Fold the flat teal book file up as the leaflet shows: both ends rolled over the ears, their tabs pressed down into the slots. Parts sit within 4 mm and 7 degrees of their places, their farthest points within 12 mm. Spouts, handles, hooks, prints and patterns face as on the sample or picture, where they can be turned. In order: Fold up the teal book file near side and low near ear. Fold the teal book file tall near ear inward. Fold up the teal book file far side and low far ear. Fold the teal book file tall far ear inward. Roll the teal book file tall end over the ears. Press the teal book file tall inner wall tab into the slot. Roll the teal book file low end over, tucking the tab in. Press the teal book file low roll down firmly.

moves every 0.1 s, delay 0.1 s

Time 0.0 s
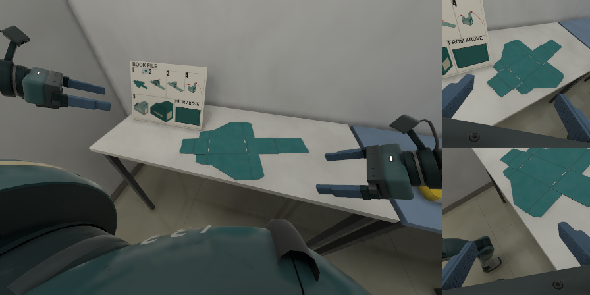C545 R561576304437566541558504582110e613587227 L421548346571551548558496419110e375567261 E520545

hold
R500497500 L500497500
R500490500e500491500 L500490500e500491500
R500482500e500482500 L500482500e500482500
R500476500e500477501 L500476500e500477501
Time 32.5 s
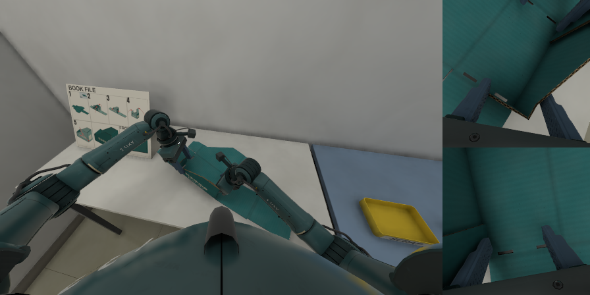C545 R493637329458585531556498583069e569610263 L464623346519598493482496402073e406577292 E500546

R471496486500508505500 L529541523502486516500
R476494494 L526535515503486513500
Re494501498 L521520509504490507494
R484493493500500505500 L515517506
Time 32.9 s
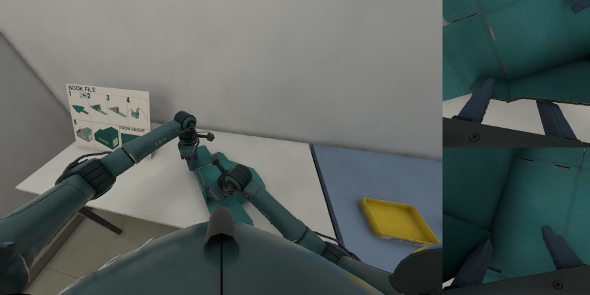C545 R490638327461585535562497578069e565611261 L468631352498600491489491401058e421576301 E500546

L514517505504492499500
hold
hold
R483491492
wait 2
R488493494499499504500e499499502 L510513503503493498500
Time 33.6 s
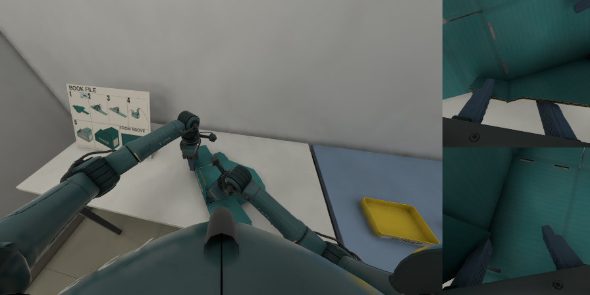C545 R490638328462585535563496578069e566611261 L469631353497600491488491401058e422576301 E500546

R493495496499499503500e504498505 L506509502502495499500
R497498499500499501500e507497506 L503504501501497500500
R501500500500500501500e508497505 L500501500501499500500
R502502500500501502500e508498500 L499500499
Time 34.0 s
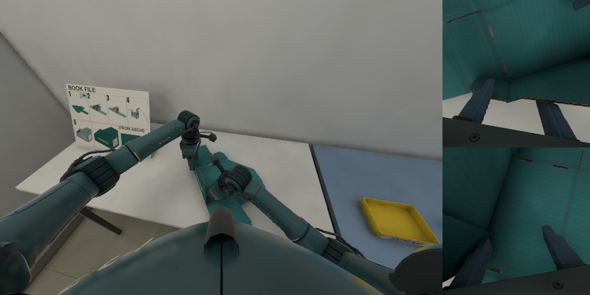C545 R491638327462585536563496577070e568609263 L468631352496600491487490401056e421576300 E500546

R503505499500501503500
R503508500500502505500 L501502498501500499500
R504511501500503506500 L502502498501503497500
R504512501 L501502496503507495500
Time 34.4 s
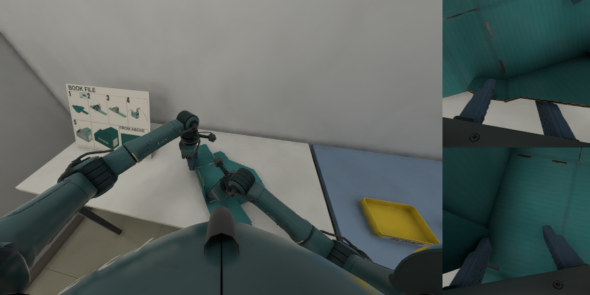C545 R492640328458583537566499575070e571610260 L468631352498600493485492401056e420576300 E500546

R503512500 L501501496505510494500
R501509500 L501501496507513494500
R501510500 L501501496507514493496e483507488
R501510500500500499500 L500502496507514492500e483507487
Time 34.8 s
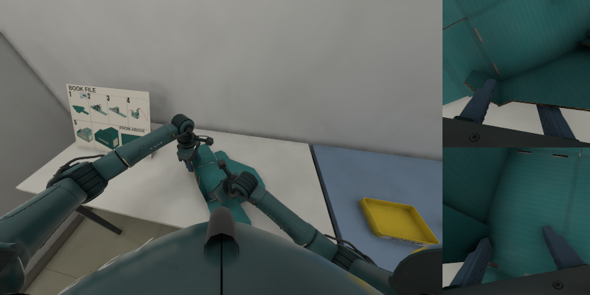C545 R493642328456581538566500575070e572610259 L469631350507600501468503405052e413578296 E500546

L500502496506514492500e483506487
L500501496506515493500
L500501496506515494494
L500501496506515495500
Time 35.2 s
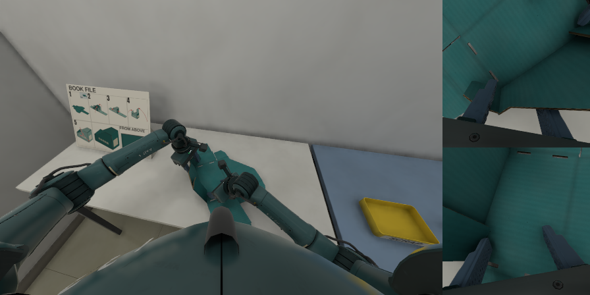C545 R493642328456581539566500575070e573610259 L469631348518598507449516415046e406580291 E500546

L500501496506516497494
L500501495506516498500
L499501496505516498494
L499501495505516498500
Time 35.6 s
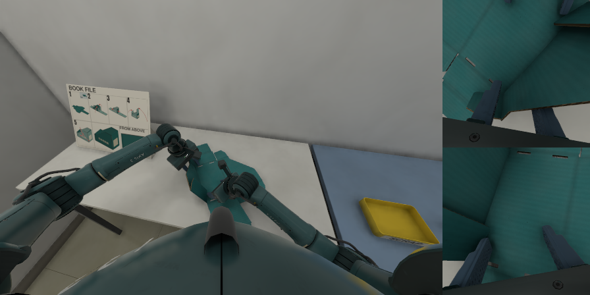C545 R493642328456581539566500575070e573610259 L469632346524596511432525431034e402580288 E500546

L499501496505516498493
L498502496505517499500
L498502496505517500491
L498502496505516501500
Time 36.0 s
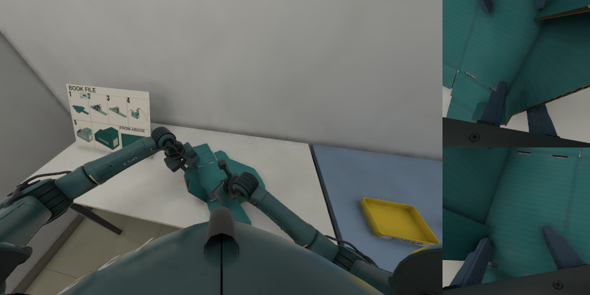C545 R493642328456581539566500575070e573610259 L468632344528595512418530451019e398579286 E500546

L497502497504514502491
L497502499
L498501500501503500500
L498501500500500500500
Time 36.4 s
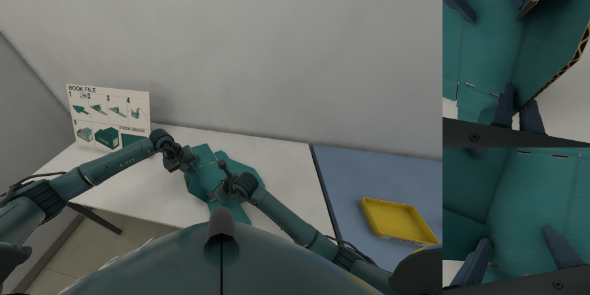C545 R493642328456581539566500575070e573610259 L467632343529595512412531464009e396578285 E500546

L499501500500500500491
L499501501
hold
hold
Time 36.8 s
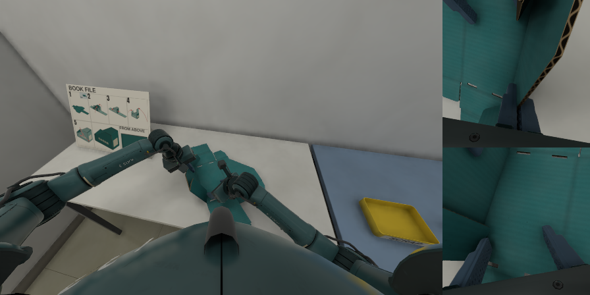C545 R492642328455581539566500575070e572610259 L467632343530595513412533464002e396578285 E500546

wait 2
R502508501
R502504502
R504498505 L496502500
R507491508
